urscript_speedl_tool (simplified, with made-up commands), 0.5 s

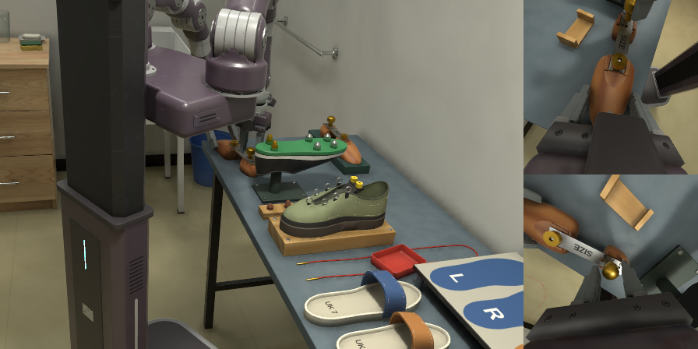R 34 689 1545, 0 100 1, 92 0 -38, 38. L -46 739 1689, 39 71 -59, -83 0 -55, 73. Base. Camera 1563, 4 44 89, 100 -10 0

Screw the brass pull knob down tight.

right: speedl(in_tool([0.000, 0.000, 0.001, -0.01, -0.01, 0.85]), a=5)
right: rq_move(255)
left: speedl(in_tool([0.000, 0.000, 0.000, 0.00, 0.00, 0.00]), a=5)
left: rq_move(57)
set_base([0.000, 0.000, 0.000])
